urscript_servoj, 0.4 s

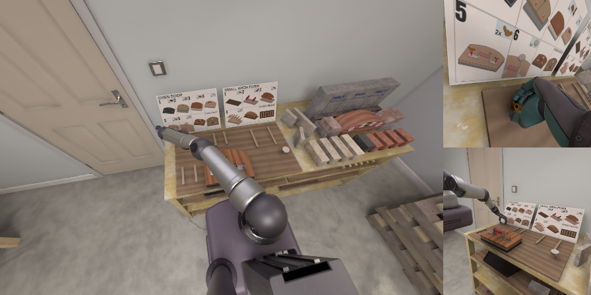R joints -26 101 46 17 90 -68 -81, 710 288 807, 0 0 -100, 72 -69 0, 24, tips 14 27 124, 21 66 125, 4 66 125, -12 67 122, -28 69 110. Torso joints 808. Base. Camera 13 141 1682, 55 -11 -83, -20 -98 0
servoj([-0.4537, 1.7710, 0.7947, 0.3041, 1.5734, -1.1813, -1.4076])
rq_move(192)
set_thumb([0.014, 0.027, 0.124])
set_index([0.021, 0.066, 0.125])
set_middle([0.004, 0.066, 0.125])
set_ring([-0.012, 0.067, 0.122])
set_little([-0.028, 0.069, 0.110])
set_torso([0.808])
set_base([0.000, 0.000, 0.0000])

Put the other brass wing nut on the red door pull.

servoj([-0.4567, 1.7761, 0.7946, 0.2969, 1.5737, -1.1809, -1.4097])
rq_move(232)
set_thumb([0.015, 0.035, 0.125])
set_index([0.021, 0.059, 0.125])
set_middle([0.004, 0.057, 0.125])
set_ring([-0.012, 0.056, 0.122])
set_little([-0.028, 0.058, 0.110])
set_base([0.000, 0.000, 0.0001])
